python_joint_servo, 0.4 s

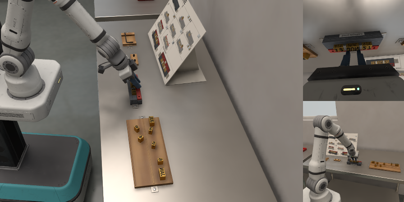R joints 6 14 127 41 13 -56, 564 -17 47, 49 10 -87, -21 98 0, 21. Torso joints 406. Base. Camera 663 -1051 955, -3 72 -70, 100 6 3
arm.servo_j([0.101, 0.248, 2.212, 0.718, 0.234, -0.979])
arm.gripper.move(0.021)
torso.move(0.406)
base.move(0.000, 0.000, 0.000)

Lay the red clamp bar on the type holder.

arm.servo_j([0.102, 0.242, 2.210, 0.698, 0.240, -0.959])
arm.gripper.move(0.030)
